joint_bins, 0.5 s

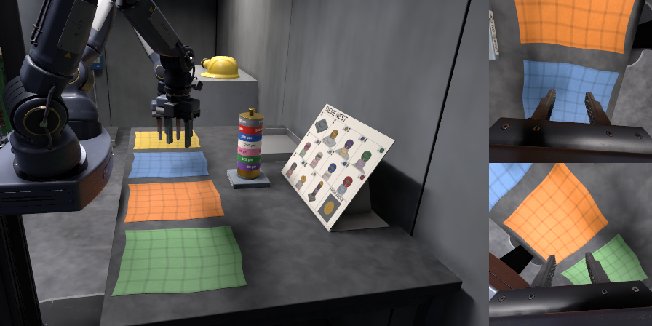R joints -23 29 6 115 -27 49 -5, 371 -64 214, 0 1 -100, 80 -59 -1, 49. L joints -2 27 -1 127 -38 33 -55, 353 200 144, 0 -1 -100, -100 -1 0, 49. Torso joints 573. Base. Camera 316 -1072 552, 22 90 -37, 97 -22 5

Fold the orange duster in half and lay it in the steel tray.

147 154 123 147 91 86 82 114 89 162 124 121 120 114 177 114 128 128 128 128
